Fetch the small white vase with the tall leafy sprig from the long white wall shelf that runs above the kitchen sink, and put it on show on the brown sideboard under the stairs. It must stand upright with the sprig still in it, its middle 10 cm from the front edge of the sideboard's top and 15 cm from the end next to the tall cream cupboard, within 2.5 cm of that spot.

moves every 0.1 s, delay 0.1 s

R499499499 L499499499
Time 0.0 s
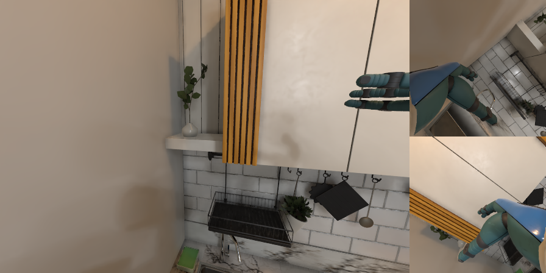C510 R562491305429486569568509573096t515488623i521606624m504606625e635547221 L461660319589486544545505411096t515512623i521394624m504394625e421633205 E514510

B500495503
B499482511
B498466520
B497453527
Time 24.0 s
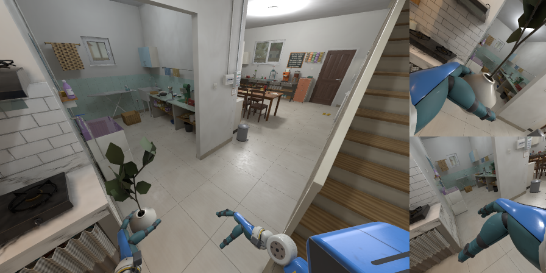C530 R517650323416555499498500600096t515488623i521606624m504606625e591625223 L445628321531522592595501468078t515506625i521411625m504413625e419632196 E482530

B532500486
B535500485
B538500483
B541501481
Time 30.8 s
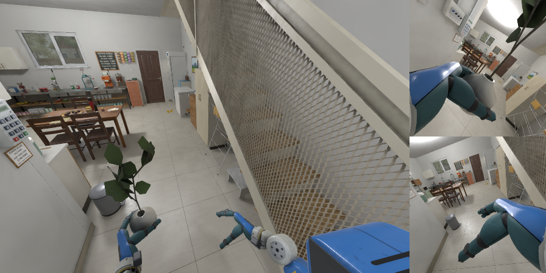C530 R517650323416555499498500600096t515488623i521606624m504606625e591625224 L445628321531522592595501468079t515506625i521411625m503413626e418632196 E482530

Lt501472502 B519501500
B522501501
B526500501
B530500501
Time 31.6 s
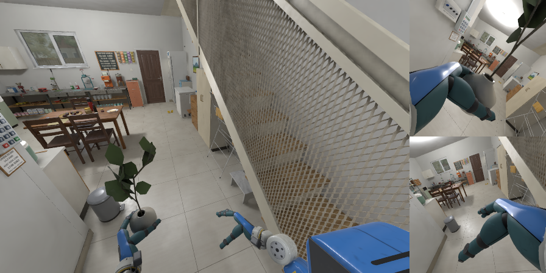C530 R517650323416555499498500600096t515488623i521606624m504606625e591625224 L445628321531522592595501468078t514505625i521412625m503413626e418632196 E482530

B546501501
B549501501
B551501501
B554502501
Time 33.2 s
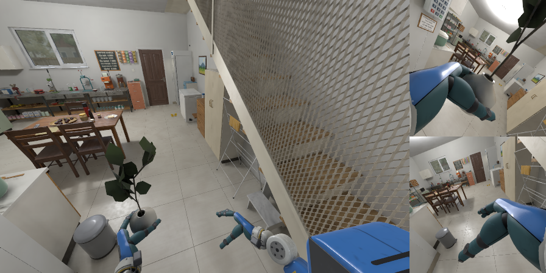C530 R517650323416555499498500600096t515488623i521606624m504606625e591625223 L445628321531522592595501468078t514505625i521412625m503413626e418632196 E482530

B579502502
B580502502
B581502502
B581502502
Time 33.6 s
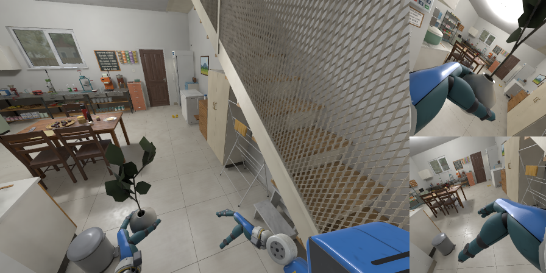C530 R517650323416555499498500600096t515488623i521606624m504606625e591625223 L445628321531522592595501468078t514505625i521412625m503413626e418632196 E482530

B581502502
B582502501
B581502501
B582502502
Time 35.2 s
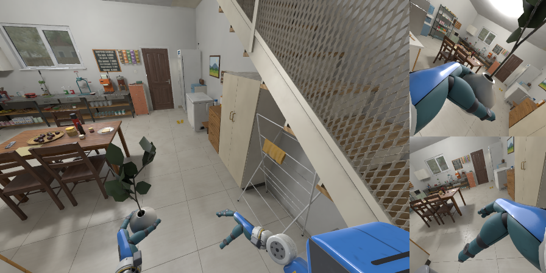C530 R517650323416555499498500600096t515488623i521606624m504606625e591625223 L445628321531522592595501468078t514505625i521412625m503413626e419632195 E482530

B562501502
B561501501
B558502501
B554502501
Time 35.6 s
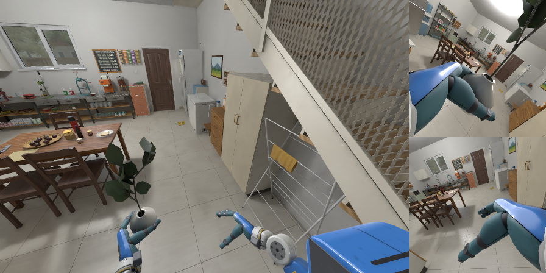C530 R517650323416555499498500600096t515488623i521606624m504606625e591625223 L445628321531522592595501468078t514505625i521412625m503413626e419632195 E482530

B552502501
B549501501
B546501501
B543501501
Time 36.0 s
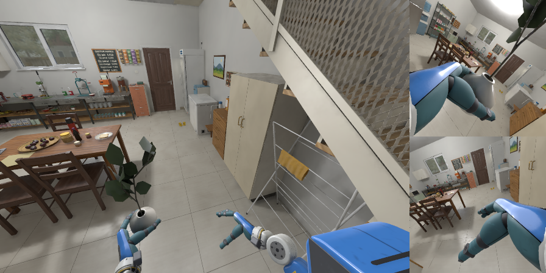C530 R517650323416555499498500600096t515488623i521606624m504606625e591625223 L445628321531522592595501468078t514505625i521412625m503413626e419632195 E482530

B539501501
B536501501
B533501500
B529500500
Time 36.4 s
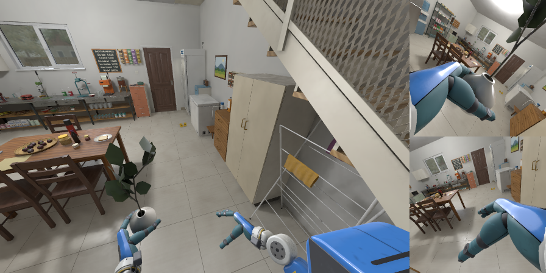C530 R517650323416555499498500600096t515488623i521606624m504606625e591625223 L445628321531522592595501468078t514505625i521412625m503413626e419632195 E482530

B525500501
B522500501
B519501500
B515501500
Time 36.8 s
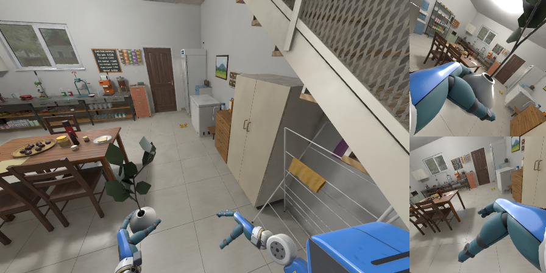C530 R517650323416555499498500600096t515488623i521606624m504606625e591625223 L445628321531522592595501468078t514505625i521412625m503413626e419632195 E482530

B511501500
B507500500
hold
hold
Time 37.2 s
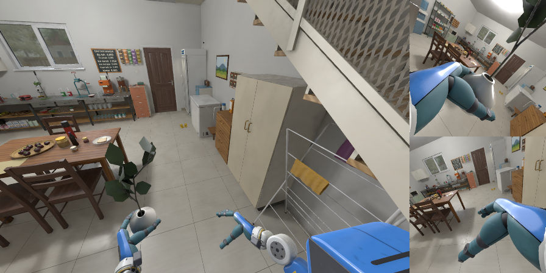C530 R517650323416555499498500600096t515488623i521606624m504606625e591625222 L445628321531522592595501468078t514505625i521412625m503413626e419632195 E482530

hold
B500500500
B502500500
B506501499
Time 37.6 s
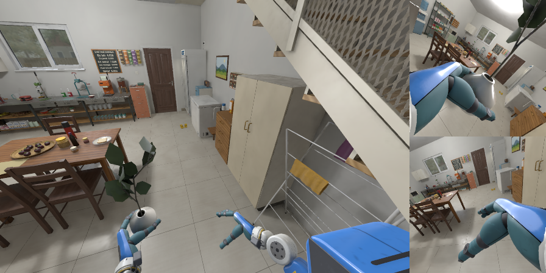C530 R517650323416555499498500600096t515488623i521606624m504606625e591625224 L445628321531522592595501468078t514505625i521412625m503413626e418632196 E482530

B509501498
B513502497
B516502497
B520503496
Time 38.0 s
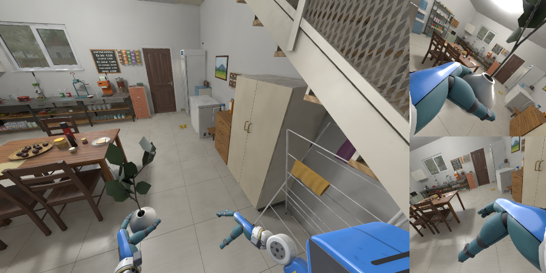C530 R517650323416555499498500600096t515488623i521606624m504606625e590625224 L445628321531522592595501468078t514505625i521412625m503413626e418632196 E482530

B523503496
B526503495
B529503494
B533504493
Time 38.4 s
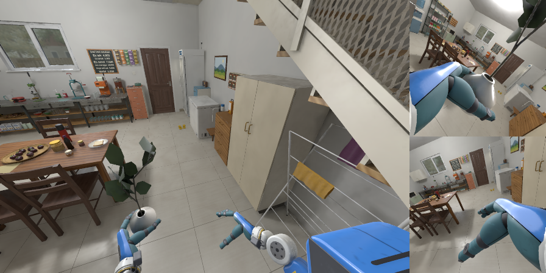C530 R517650323416555499498500600096t515488623i521606624m504606625e591625224 L445628321531522592595501468078t514505625i521412625m503413626e418632196 E482530

B537505493
B539505492
B542505492
B545505491
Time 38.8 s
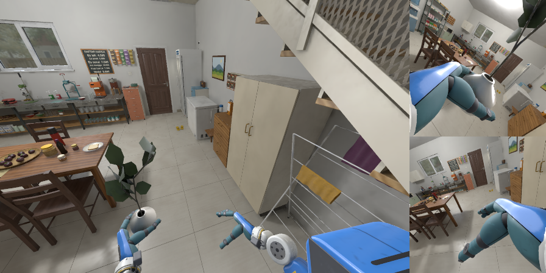C530 R517650323416555499498500600096t515488623i521606624m504606625e592625222 L445628321531522592595501468078t514505625i521412625m503413626e419632194 E482530

B549506490
B552506490
B554507490
B557507489
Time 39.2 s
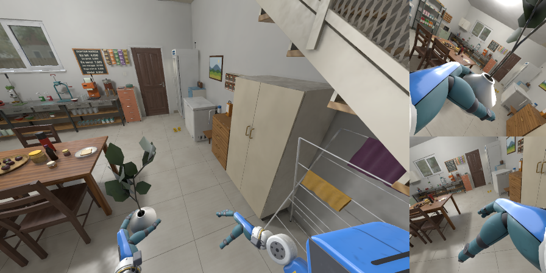C530 R517650323416555499498500600096t515488623i521606624m504606625e591625224 L445628321531522592595501468078t514505625i521412625m503413626e418632196 E482530

B558507488
B561507488
B564507487
B566508487
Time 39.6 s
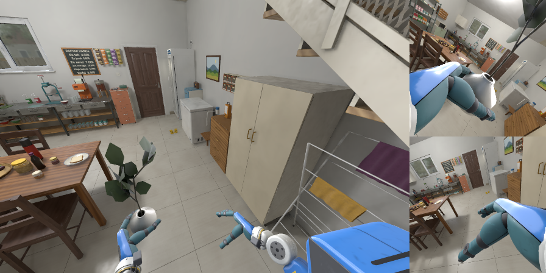C530 R517650323416555499498500600096t515488623i521606624m504606625e591625223 L445628321531522592595501468078t514505625i521412625m503413626e419632196 E482530

B568508486
B569508486
B572508486
B573509486
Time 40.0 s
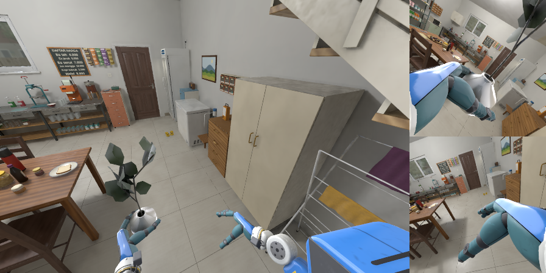C530 R517650323416555499498500600096t515488623i521606624m504606625e592625220 L445628321531522592595501468078t514505624i521412625m503413626e420632192 E482530

B574509485
B576509485
B577509485
B578509485
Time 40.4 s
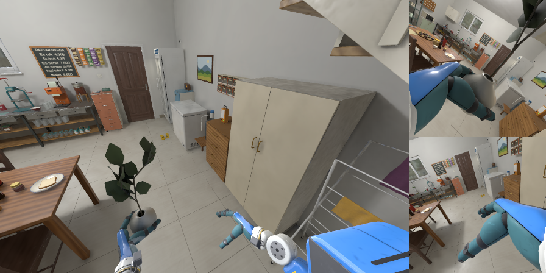C530 R517650323416555499498500600096t515488623i521606624m504606625e591625223 L445628321531522592595501468078t514505625i521412625m503413626e419632196 E482530

B580509484
B580509484
B580509484
B582509484
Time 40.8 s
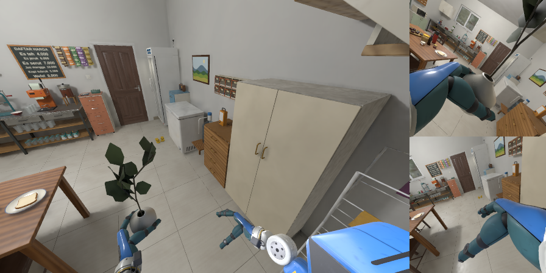C530 R517650323416555499498500600096t515488623i521606624m504606625e593625220 L445628321531522592595501468078t514505624i521412625m503413626e421632192 E482530

B580509484
B582509484
B580509484
B582510484
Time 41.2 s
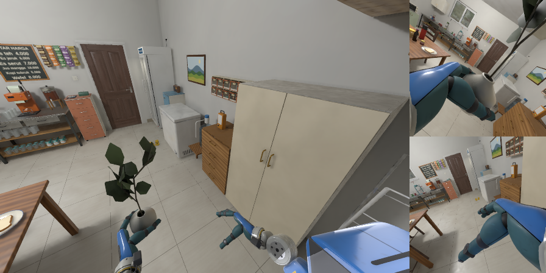C530 R517650323416555499498500600096t515488623i521606624m504606625e591625223 L445628321531522592595501468078t514505625i521412625m503413626e419632196 E482530

B582510484
B580509484
B578509484
B579509484
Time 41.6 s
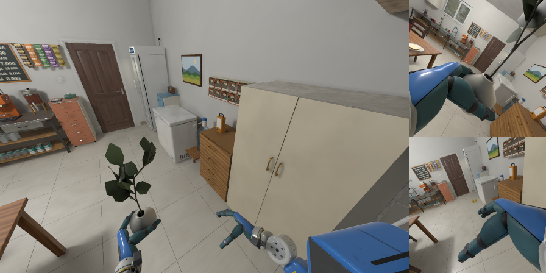C530 R517650323416555499498500600096t515488623i521606624m504606625e592625223 L445628321531522592595500468078t514505625i521412625m503413626e419632195 E482530

B578509485
B576508485
B575509485
B574509485
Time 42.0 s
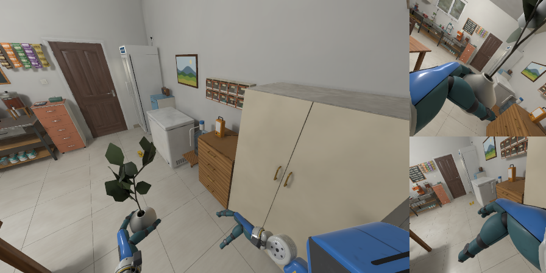C530 R517650323416555499498500600096t515488623i521606624m504606625e593625220 L445628321531522592595501468078t514505625i521412625m503413626e421632192 E482530

B572509486
B571508486
B569508486
B567508487
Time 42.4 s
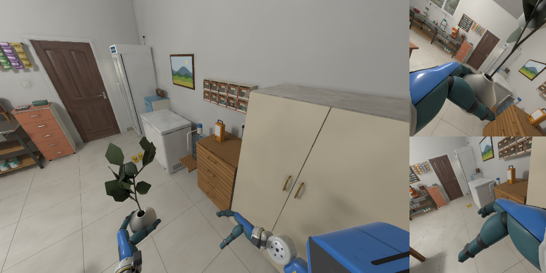C530 R517650323416555499498500600096t515488623i521606624m504606625e593625220 L445628321531522592595501468078t514505625i521412625m503413626e421632192 E482530

B565508487
B563507488
B561507488
B557507489
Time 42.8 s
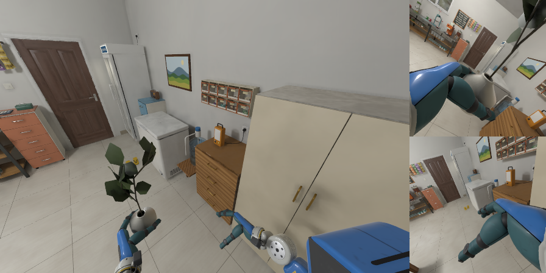C530 R517650323416555499498500600096t515488623i521606624m504606625e591625223 L445628321531522592595501468078t514505625i521412625m503413626e419632195 E482530

B555506489
B552506489
B549506490
B546506491
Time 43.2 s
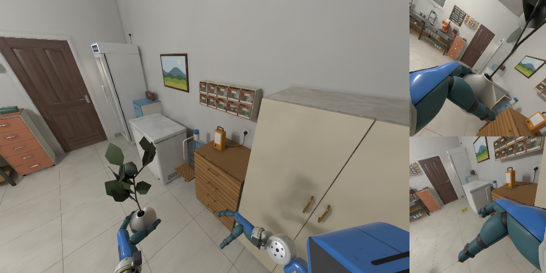C530 R517650323416555499498500600096t515488623i521606624m504606625e592625221 L445628321531522592595501468078t514505625i521412625m503413626e420632193 E482530

B543505492
B540505492
B538505492
B534504493
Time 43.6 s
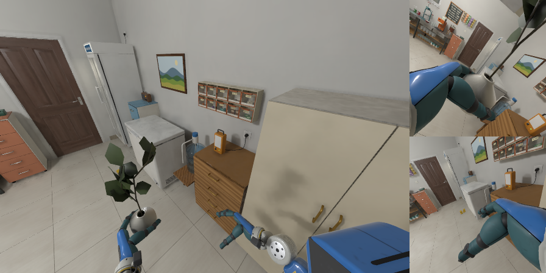C530 R517650323416555499498500600096t515488623i521606624m504606625e591625223 L445628321531522592595501468078t514505625i521412625m503413626e419632195 E482530

B531504494
B528503495
B525503495
B521502496
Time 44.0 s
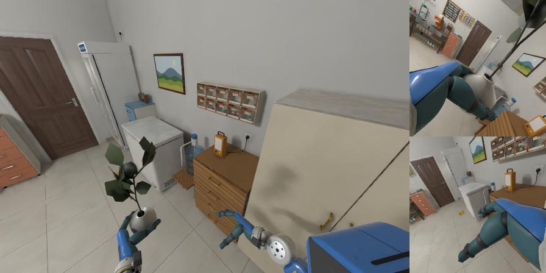C530 R517650323416555499498500600096t515488623i521606624m504606625e591625222 L445628321531522592595501468078t514505625i521412625m503413626e419632195 E482530

B518503496
B514502497
B510502498
B506501499
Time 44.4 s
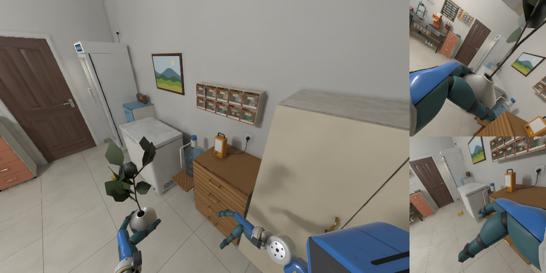C530 R517650323416555499498500600096t515488623i521606624m504606625e591625222 L445628321531522592595501468078t514505625i521412625m503413626e419632195 E482530

B503500499
hold
hold
hold
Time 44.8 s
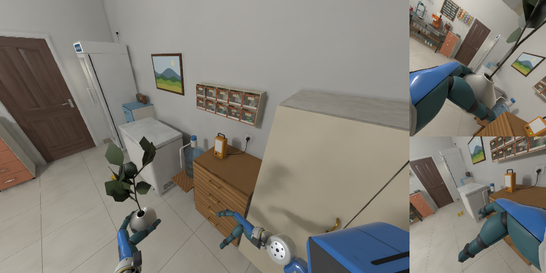C530 R517650323416555499498500600096t515488623i521606624m504606625e591625223 L445628321531522592595501468078t514505625i521412625m503413626e419632196 E482530

hold
hold
hold
B501500499
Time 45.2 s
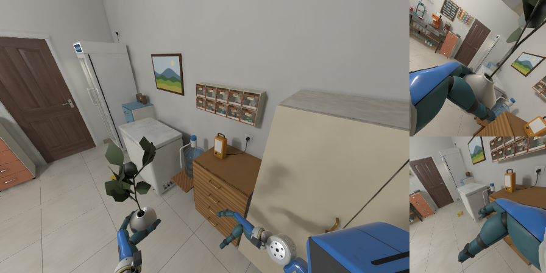C530 R517650323416555499498500600096t515488623i521606624m504606625e591625223 L445628321531522592595501468078t514505625i521412625m503413626e418632196 E482530

B504503494
B509506485
B516511475
B522514466
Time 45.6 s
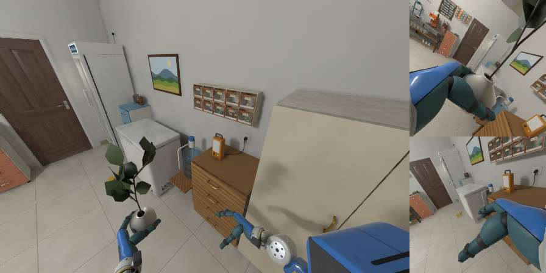C530 R516650323416554499498500600096t515488623i521606624m504606625e589625224 L445628322531522592595501468078t514505624i521412625m503413626e417632197 E482530

B528518456
B534521447
B539524440
B544526433
